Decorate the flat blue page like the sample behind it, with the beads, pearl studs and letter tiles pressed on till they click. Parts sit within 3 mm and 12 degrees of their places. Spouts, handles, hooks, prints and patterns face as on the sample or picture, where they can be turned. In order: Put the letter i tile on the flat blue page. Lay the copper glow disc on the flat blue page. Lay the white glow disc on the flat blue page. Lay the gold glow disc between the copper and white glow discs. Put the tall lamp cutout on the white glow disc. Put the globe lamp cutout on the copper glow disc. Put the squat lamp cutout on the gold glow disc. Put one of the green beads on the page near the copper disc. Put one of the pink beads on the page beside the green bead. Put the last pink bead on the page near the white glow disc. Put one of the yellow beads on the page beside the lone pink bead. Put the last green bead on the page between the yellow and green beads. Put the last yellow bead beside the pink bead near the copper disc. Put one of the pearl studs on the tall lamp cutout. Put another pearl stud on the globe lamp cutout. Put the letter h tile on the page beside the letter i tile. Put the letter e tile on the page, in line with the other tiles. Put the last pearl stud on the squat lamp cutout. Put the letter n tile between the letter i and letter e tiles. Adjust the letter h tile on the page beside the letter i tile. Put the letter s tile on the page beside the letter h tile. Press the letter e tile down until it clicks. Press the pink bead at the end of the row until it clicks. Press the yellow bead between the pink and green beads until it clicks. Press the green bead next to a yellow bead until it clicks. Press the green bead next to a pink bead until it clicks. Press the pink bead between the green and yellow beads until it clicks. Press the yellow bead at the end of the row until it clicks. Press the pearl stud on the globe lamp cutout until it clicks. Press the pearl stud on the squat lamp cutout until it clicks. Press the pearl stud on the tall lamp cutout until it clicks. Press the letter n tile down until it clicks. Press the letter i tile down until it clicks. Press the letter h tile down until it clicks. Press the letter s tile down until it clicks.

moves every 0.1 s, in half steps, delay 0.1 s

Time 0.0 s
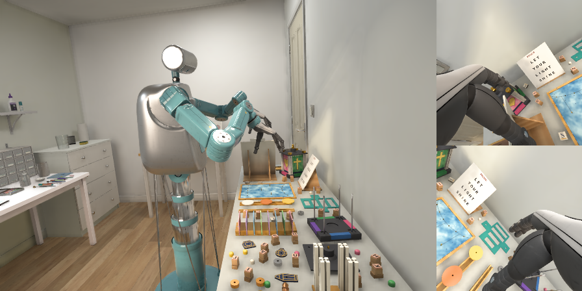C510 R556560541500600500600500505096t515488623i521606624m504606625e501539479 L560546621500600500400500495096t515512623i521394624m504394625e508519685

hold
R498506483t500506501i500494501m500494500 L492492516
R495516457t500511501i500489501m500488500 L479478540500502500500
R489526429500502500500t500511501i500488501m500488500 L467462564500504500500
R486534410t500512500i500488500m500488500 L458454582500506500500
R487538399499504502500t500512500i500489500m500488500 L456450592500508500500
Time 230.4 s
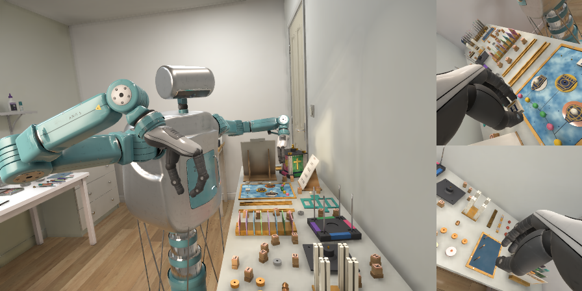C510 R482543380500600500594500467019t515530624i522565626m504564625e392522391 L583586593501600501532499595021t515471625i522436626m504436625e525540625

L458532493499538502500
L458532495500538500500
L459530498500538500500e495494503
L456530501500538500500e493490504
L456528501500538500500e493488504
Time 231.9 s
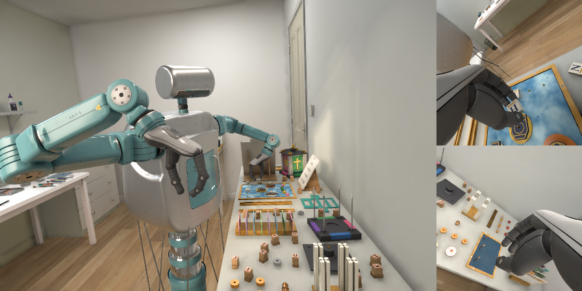C510 R482543380500600500594500467019t515530624i522565626m504564625e392522391 L548609597501600499598499519021t515471625i522436626m504436625e517534628

L457526514500538500500
L459526514500536500500
L462528513502530501500
L469528508502520501500
L482522506500510500500
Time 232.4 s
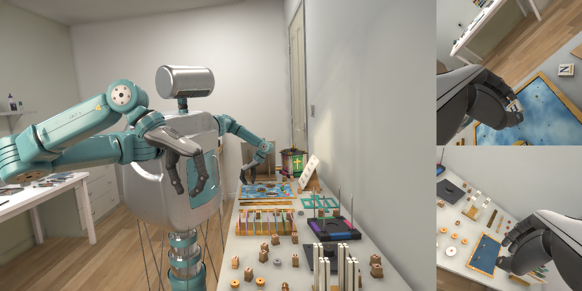C510 R482543380500600500594500467019t515530624i522565626m504564625e392522391 L537616601501600500599499488021t515471625i522436626m504436625e513532629

L493514502
hold
hold
hold
L500506500
L502510501
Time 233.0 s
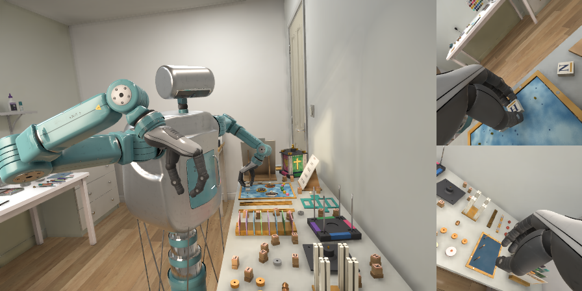C510 R482543380500600500594500467019t515530624i522565626m504564625e392522391 L536619601501600500599499485021t515471625i522436626m504436625e513532629

L502508501
L500506500
L498506499
L500506500
hold
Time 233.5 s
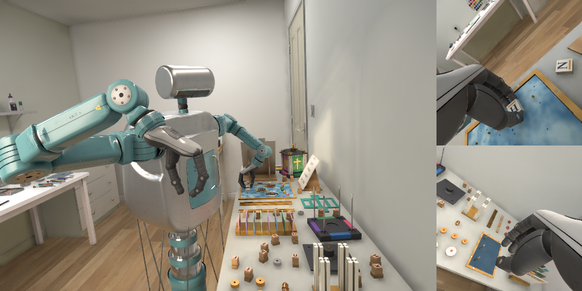C510 R482543380500600500594500467019t515530624i522565626m504564625e392522391 L536621601501600500599499485021t515471625i522436626m504436625e515532629

hold
hold
Lt500497500i500502500m500501500
L500502500t500499500i500500501m500501500e507494498
L500500500t500501500i500499500m500499500e509488498
L500498500t500502500i500498500m500498500
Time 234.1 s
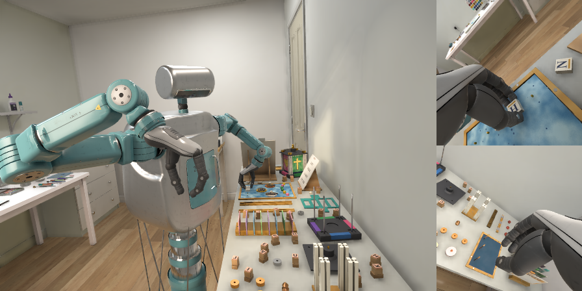C510 R482543380500600500594500467019t515530624i522565626m504564625e392522391 L536621601501600500599499485022t515472625i522435626m504435626e516532629

L500492500t500503500i500498499m500497500
L500482500t500503500i500497500m500497500
L500464500500494500500t500504500i500496500m500496500
L500448500500484500500
L500440500500474500500t500501499
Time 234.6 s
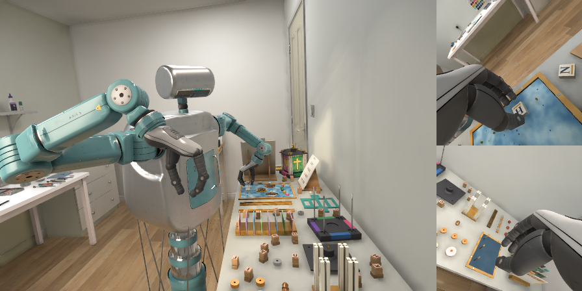C510 R482543380500600500594500467019t515530624i522565626m504564625e392522391 L536615601501600499599499488030t515476625i522431626m504431626e514530629

L502440501500466500500
L504440499500462500500
L508442500500460500500
L512442501500460500500i499500499
L516444500499460502500e485486500
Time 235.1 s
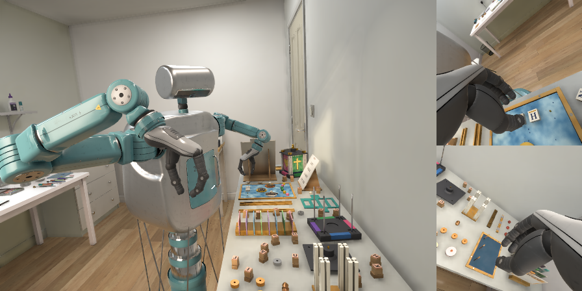C510 R482543380500600500594500467019t515530624i522565626m504564625e392522391 L537599601502600500598498520032t515477624i522430626m504430626e503528631

L523446500499460502500e494472500
L529448499500460500500e498474499
L533450500500460500500
L537454501500462500500
L541458502500462500500
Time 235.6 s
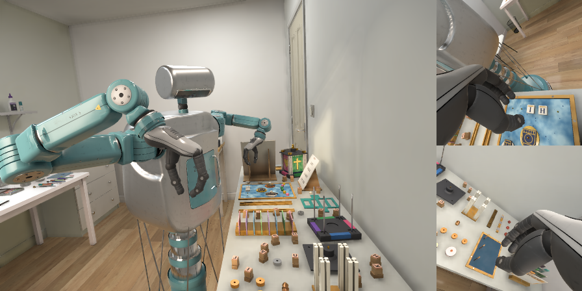C510 R482543380500600500594500467019t515530624i522565626m504564625e392522391 L544585601501600500584499554032t515476624i521430625m504430626e501524631

L545460501500460500500
L548464500500460500500
L549468500500462500500
L551470501500462500500
L553472501500460500500
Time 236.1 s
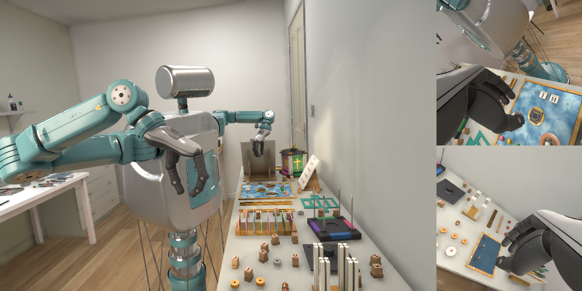C510 R482543380500600500594500467019t515530624i522565626m504564625e392522391 L557575601501600501560499580032t515476624i521430625m504430626e505523630

L553474501500460500500
L555476502501462498500
L555478502501462498500
L555478502500460500500
L555478502500460500500
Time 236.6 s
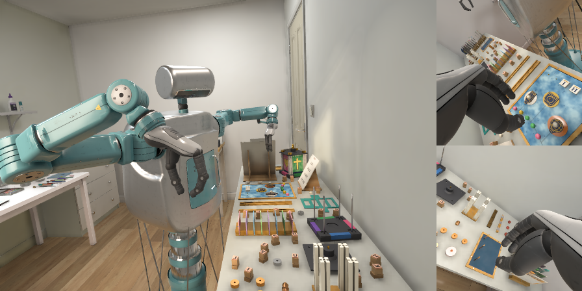C510 R482543380500600500594500467019t515530624i522565626m504564625e392522391 L571569602500600501527499596032t515476624i521430625m504430626e511523629

L551480501501464498500
L533488500501478498500
L512494501500492500500
hold
hold
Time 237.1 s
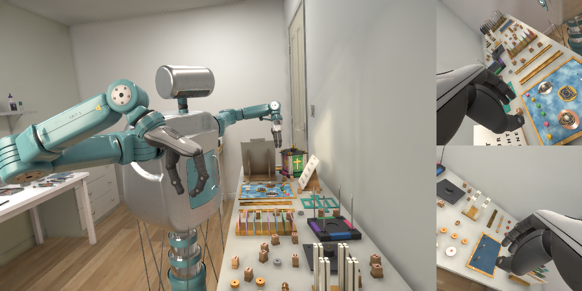C510 R482543380500600500594500467019t515530624i522565626m504564625e392522391 L580565602500600501506499600032t515476624i521430625m504430626e516523628

L522494502500484500500
L546486506502468501500
L558484507502462501500
L557486511501460498500
L557488513501460498500
